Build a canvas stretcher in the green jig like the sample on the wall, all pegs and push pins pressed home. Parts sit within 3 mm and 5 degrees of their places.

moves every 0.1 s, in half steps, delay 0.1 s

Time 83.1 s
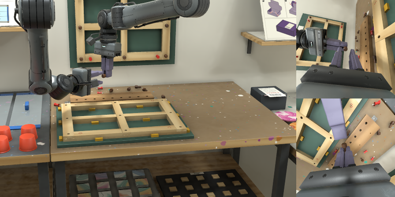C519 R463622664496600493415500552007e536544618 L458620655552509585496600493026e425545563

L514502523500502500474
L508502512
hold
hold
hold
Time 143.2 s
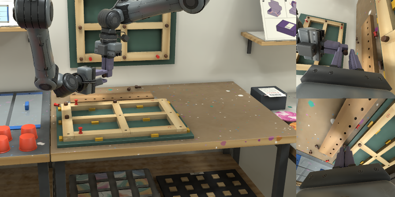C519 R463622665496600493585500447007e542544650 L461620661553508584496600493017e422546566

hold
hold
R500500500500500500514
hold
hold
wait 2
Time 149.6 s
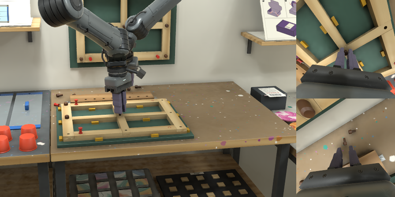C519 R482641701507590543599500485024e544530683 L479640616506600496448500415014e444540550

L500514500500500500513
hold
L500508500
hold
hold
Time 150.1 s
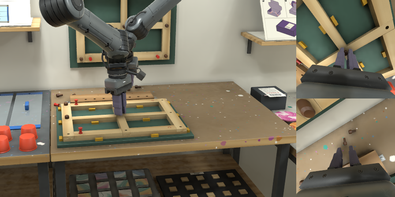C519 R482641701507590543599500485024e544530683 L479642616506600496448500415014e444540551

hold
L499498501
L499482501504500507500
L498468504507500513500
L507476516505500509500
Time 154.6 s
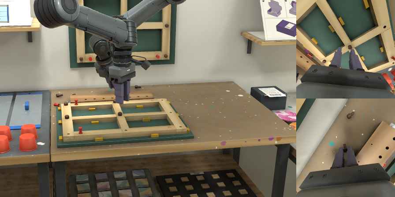C519 R468644696525590535582500443014e526538670 L480632620500600500448500415027e440541553

R497526500
R499516501
hold
hold
hold
R500500500500500500510
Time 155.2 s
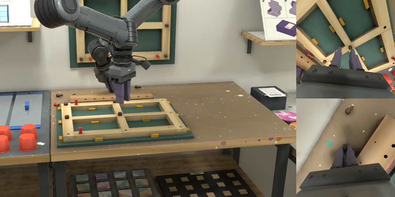C519 R468649696526590535581499441014e520539668 L481632620501600500448500415027e441541553

hold
hold
hold
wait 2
R496488496
R492468488499500501500
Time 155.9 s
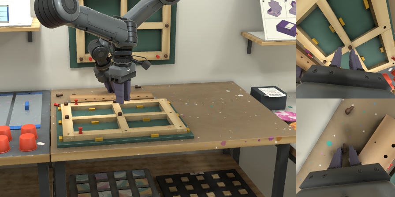C519 R468649696526590535581499441024e520539668 L481632620501600500448500415027e440541553

R495456486485500517500
R503450494465498539500
R513462507458498546497
R511490512465498539500
R503508503478498526500
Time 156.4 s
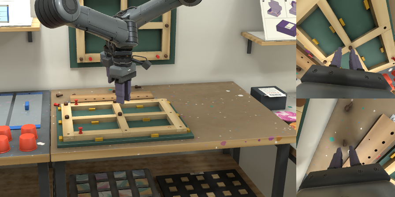C519 R468638695501599513581507441024e540540667 L481632620501600500448500415027e441541553

hold
R503502500497500503500
hold
hold
hold
hold
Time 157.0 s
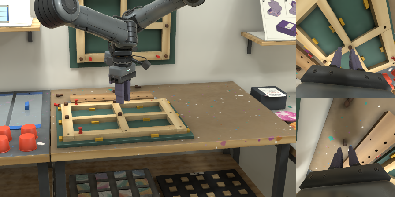C519 R469639695492600506580510441021e543539666 L481632620501600500448500415027e440541553

R507514516500506500500
R515528527500510500500
R516534529500510500500
R511534520500508500500
R503532511
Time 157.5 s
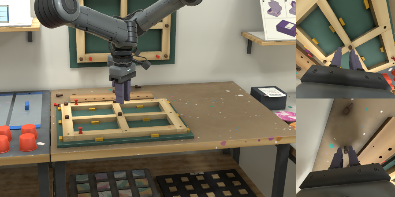C519 R471645700493600506576510436021e541539667 L481632620501600500448500415027e440541553

R500526506500502500479
R500514503
hold
R500500500
hold
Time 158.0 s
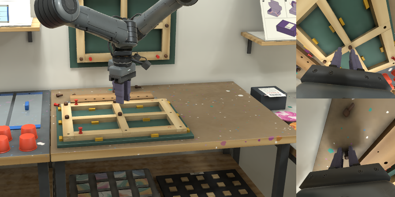C519 R472650701493600506575510435013e537539668 L481632620501600500448500415027e440541553

hold
hold
hold
R502474496 L497496525523500486500
R503448492 L492492552546500473500e498472422
R501442472497496500500 L482490562557500467500e485470420
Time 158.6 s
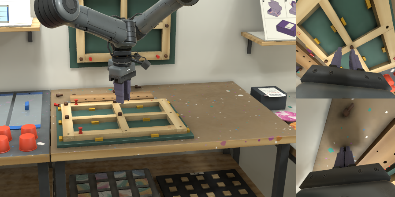C519 R472647701493600506575510435007e539539668 L481632623505600506448508415027e441540550

R497444456496494498500 L476484567565500463500e458482441
R494448442494492497500 L469478563567500461500e436492462
R489452425492490497500 L459474558570500458500e427500484
R486452413489488497500 L449472557573500455500e440508507
R485454409489486497500 L432470548575502454500e464516529
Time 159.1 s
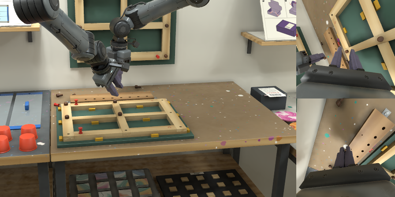C519 R471632687494600502579506440007e547540662 L474627640535573559461568438027e429536537

R482458412489488497500 L420470538573502455500e475528560
R475468424490490498500 L434472541560500462500e468534588
R469478444 L459478553545498471500
R478490471497498500500 L481490541526500484500
R492498488 L493498515
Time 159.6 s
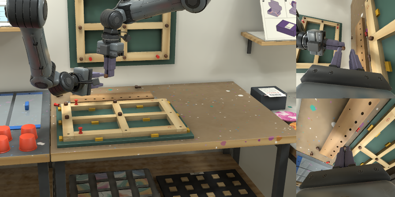C519 R464622666495600493585500447007e543544651 L458620652552513585493599489027e420543555

hold
hold
L508500517
L515500530
L519500532
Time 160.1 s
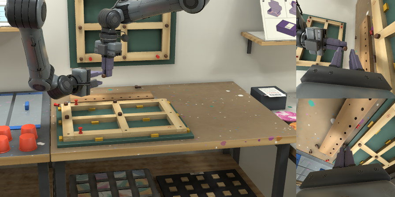C519 R463622665495600492585500447007e542544650 L458620655552509585495600493027e419544560

L514502523500500500474
L508502512
L503500506
hold
hold
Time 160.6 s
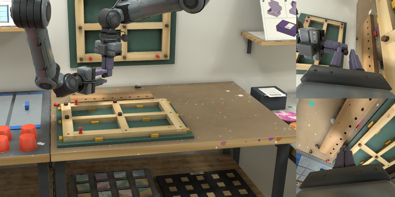C519 R463622665495600493585500447007e542544650 L461620661552508585496600493022e421545564

L500500500
hold
hold
hold
R499500499500498500513
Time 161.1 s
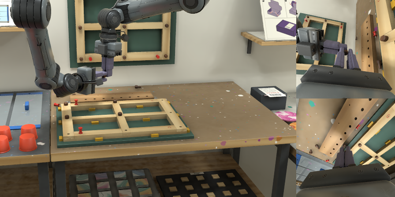C519 R463622665496600493585500447007e542544650 L461620661552509585495600492014e421545564

hold
hold
hold
hold
hold
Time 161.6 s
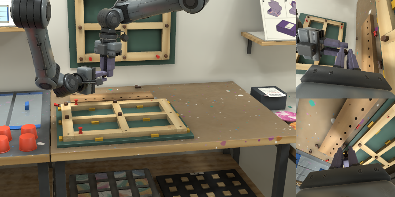C519 R463622665496600493586500448020e542544650 L461620661552508585496600493014e420545564

R501490501 L497500494
R501470501e487508469 L490498484
R507472510501508499494e492506469 L495502466491500505500
R518494524506518497500 L510508449478500512500
R533514546510532496500 L529512431464500520500
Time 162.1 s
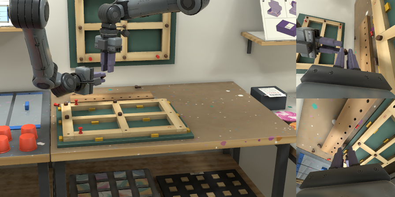C519 R464618666496600494583500445020e541545646 L460621656552514584492599488014e421544559

R544522563516542496500 L537516412454500527500
R548526570517550498500 L539518396448500533500
R551526576520552500500 L541516392444498534500
R552526578521552502500 L539514391444498534500
R552526578520552503500 L539516388444500534500
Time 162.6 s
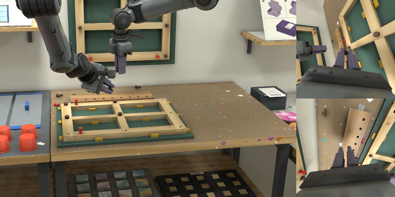C519 R477624685499599510553509415014e553541653 L470625630541563566467578446014e435532530

R551528576520552506500 L538514386443500535500
R552528578521552508500 L539512388443500535500
R552532575521550508500 L541512386444500534500e567466495
R546536569521548510500 L538514386444500534500
R535538555517536509500 L532520400451500530500
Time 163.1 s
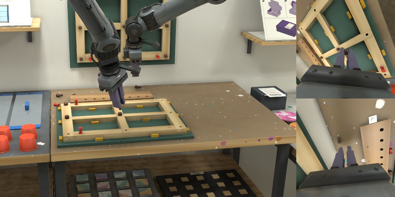C519 R491633705503596528506528404014e562536660 L479628598514596523450527418014e453517519

R523536533511522506500 L526526428463502522500
R508526514506510503500 L512526461478502512500
R501512504 L503514486491502505500
R500502500500500500500 L500504500
R499500499
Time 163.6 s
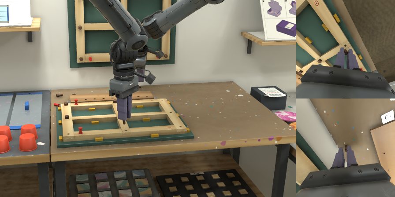C519 R495639712504594534491535407014e561536662 L484633584500600500448500415014e463518526

hold
hold
R500516506500502500500 L504514499
R500530511 L509526495
R500534511500502500500 L507524496
R501530510 L503518497
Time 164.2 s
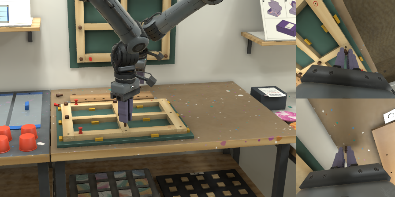C519 R495643713504594534490534407014e558537662 L485636584500600500447500415014e463519527

R500526508 L500516500
R500522508500500500486 L499514501
R501514504 L501508501
hold
hold
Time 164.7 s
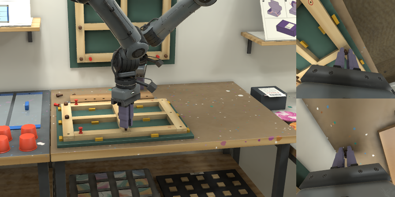C519 R495649715505594534489534407014e553539663 L485639584500600500447500415014e463520529

R501500501
hold
hold
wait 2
R499472490 L501506501
R493446476497496500500 L500512500
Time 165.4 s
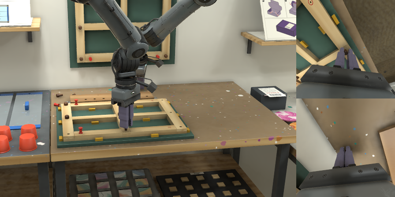C519 R496649715505594534489534407007e553539663 L485640584500600500447500415014e463520529

R480440450490478496500 L500514500
R462444426482458490500 L500514500500500500513
R448450411476442487500 L500512500
R440456402473430489500 L500506500
R436460395470424492500 L500488500
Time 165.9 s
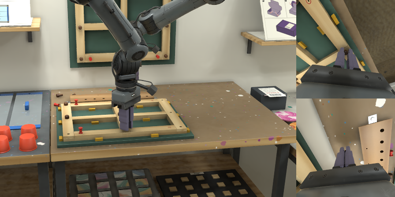C519 R488635700502597524518523404007e560537660 L485642584500600500448500415014e463521531

R436462395470424495500 L500472503
R433462395473424498500 L507478513
R433464401474430502500 L515494527
R440474422482448504500 L514510523
R449486444489468503500 L504520507
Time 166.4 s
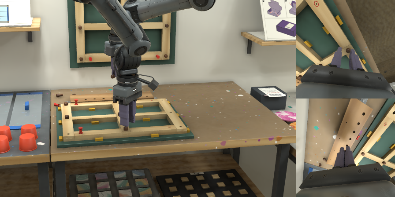C519 R470624672497600499577502436007e549542653 L487638587500600500448500415027e465521531

R470494468 L500524500e488514511
R490498490497496500500 L499522499e481516509
L499522499e486514508
hold
hold
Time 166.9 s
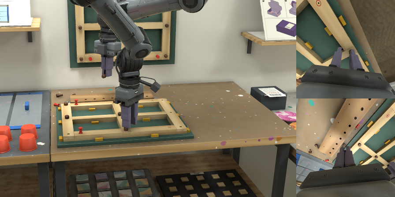C519 R463622665496600493585499448007e542543652 L488641588500600499448499415027e463523534

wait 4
R501498501
hold
hold
L499500499
L497478500506500497500
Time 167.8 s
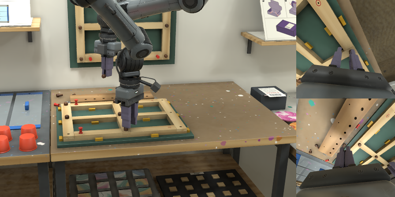C519 R463622665496600493585500448007e542544652 L488641588499600499448499415027e463523534

L493462513516500490500
L487458529527500482500e459476440
L475470555547500474500e404496434
L469478574565500463500e360516446
L463480585573500455500e358522473
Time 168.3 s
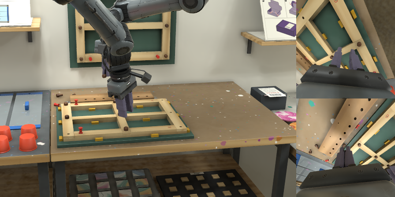C519 R463622665496600493585500448007e542544651 L484632597514595526450530419027e453520522

L460476594578500451500
L452472601579500450500
L441468606576502452500
L432468609566500459500
L430472609555500467500
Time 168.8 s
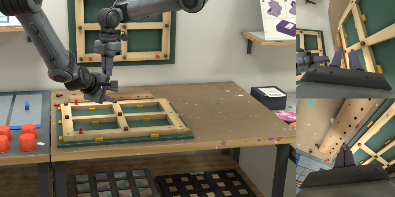C519 R463622665496600493585500448007e542544652 L471625623547544577477590463027e423530526

L434476607542500474500
L435480606530500482500
L461486592517500489500
L491494575509500495500
L506500544504500499500
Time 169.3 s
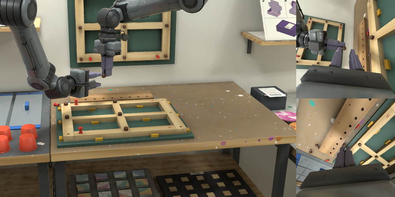C519 R463622665496600493585500448007e542544652 L456620651552510585495600491027e413542552

hold
L497502500500500500500
hold
hold
L511502514
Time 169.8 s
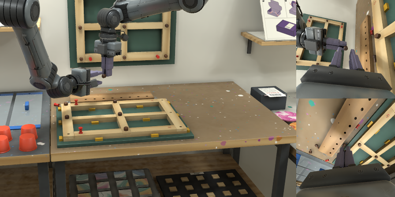C519 R463622665496600493585500448007e542544652 L457620654552508585496600493027e414543557

L518504527
L520502533
L514502526500500500474
L507502513
hold
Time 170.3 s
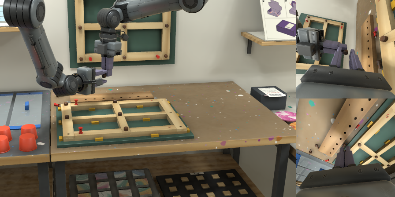C519 R463622665496600493585499448007e542544652 L461620661552508585496600493027e416545563

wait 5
R500500500500500500514
hold
hold
hold
hold
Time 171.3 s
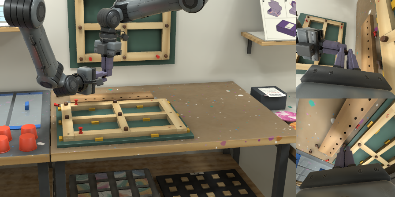C519 R463622665496600493585500448007e542544652 L461621661552508585496600493013e416545563

hold
R500490500 L497500494
R501470501 L490498484
R510468499500504500506 L485502464491500505500
R530488496501514499500 L484508443478500512500
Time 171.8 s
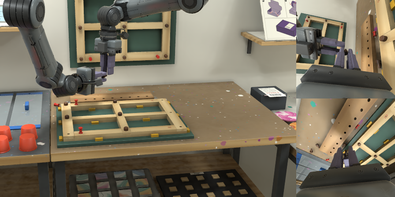C519 R463618665496600493585500448021e541544650 L460620659552508585496600493013e416544562

R555508491502524496500 L486512419464500520500e491466389
R577516488502532496500 L480516398453500529500e489452375
R584516484502536496500 L473516382447500531500e489442381
R591516485502538496500 L475516378445500533500e490438399
R591516488503540497500 L472516378444500534500
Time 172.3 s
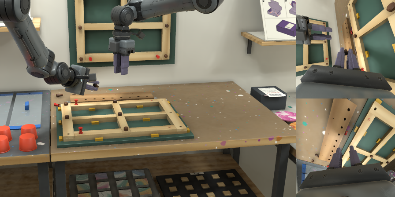C519 R479619662498600495571498429027e556542643 L454624636546548574475588459013e413534533

R592516487503540497500 L472514378444500534500
R591516485503540497500 L469514375444500534500
R591516485503540497500 L469514372444500534500
R589516487503538497500 L470512373444500534500
R587516486503536497500 L472514372444500534500
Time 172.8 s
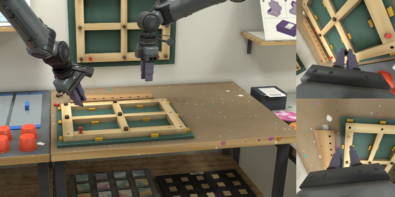C519 R504624658499600498539498408027e580531640 L445627601523590537453544423013e412519515

R575512489503532500500 L474520389451500530500
R558510491503526500500 L481528419466500522500
R535506497501516499500 L488528453478500512500
hold
L499504499
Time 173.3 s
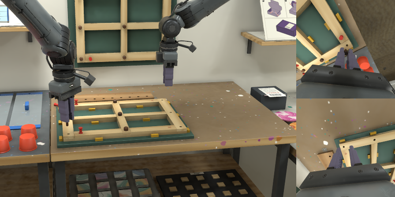C519 R522627655500600500513500401027e592520638 L439633576501600501448501415013e415517512

hold
hold
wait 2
R499502499
hold
hold
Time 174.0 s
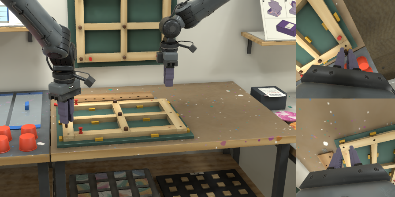C519 R522627655500600500513500401027e592521638 L439633575501600500448500415013e416517513

hold
L504514499
L509526497
L509524497
L503518497
L499516499e497510508
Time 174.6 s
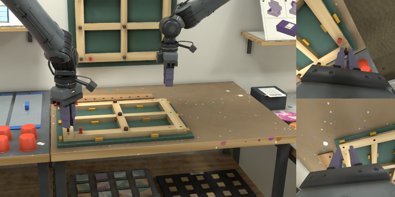C519 R522627655500600500513500401027e592521638 L440637575501600500448501415013e417519514

L499514501
L500508500
hold
hold
L500508500
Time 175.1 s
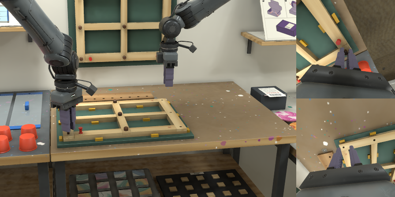C519 R522627655500600500513500401027e592521638 L440640575501600500448500415014e417521515

L500514500
L499516501
L500514500499500501513
L500514500
hold
